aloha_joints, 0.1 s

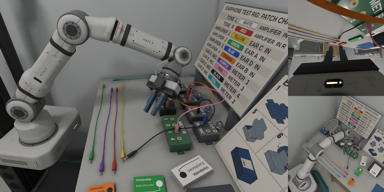R joints -11 36 77 -35 102 -44, 581 -30 905, -40 -65 -64, 85 -53 0, 20. Torso joints 293. Camera 640 -533 1281, -14 84 -53, 99 15 -1
[-0.186, 0.634, 1.349, -0.615, 1.789, -0.766, 0.18, 0.293]

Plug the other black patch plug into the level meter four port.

[-0.158, 0.635, 1.364, -0.605, 1.774, -0.749, 0.18, 0.293]
